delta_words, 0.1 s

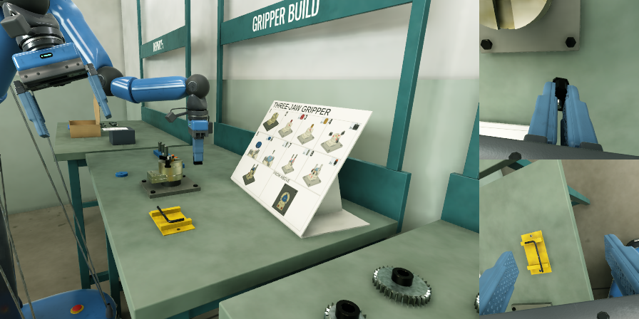R -284 65 511, 39 91 -15, -86 30 -42, 94. L -129 226 929, 0 100 0, -31 0 95, 11. Base. Camera 305, 1 24 97, 100 -3 0

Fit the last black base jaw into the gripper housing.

R right 0 L left 14 up 19 near 39 ccw 8 close 11 B500500500
